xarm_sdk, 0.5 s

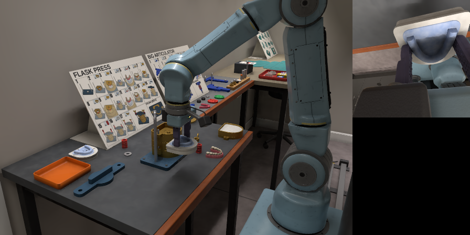R 388 122 122, 0 0 -100, 4 -100 0, 53. Camera 4 786 483, 47 -81 -35, -86 -51 0
arm.set_servo_cartesian([387.9, 121.6, 122.0, 180.0, 0.0, 2.0])
arm.set_gripper_position(627)

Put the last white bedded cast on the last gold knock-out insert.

arm.set_servo_cartesian([479.4, 37.8, 151.5, 179.9, 0.2, 0.2])
arm.set_gripper_position(516)
